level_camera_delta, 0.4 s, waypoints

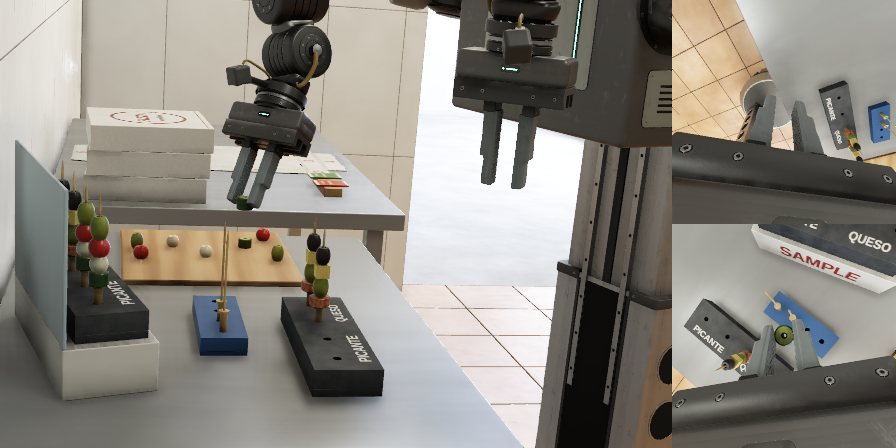R -96 300 1339, -25 86 -44, -87 0 49, 21. L 183 191 1038, 0 100 0, -91 0 42, 20. Camera 490, 2 24 97, 100 -7 0

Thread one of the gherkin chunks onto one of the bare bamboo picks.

R478511478500500500497 L500500500
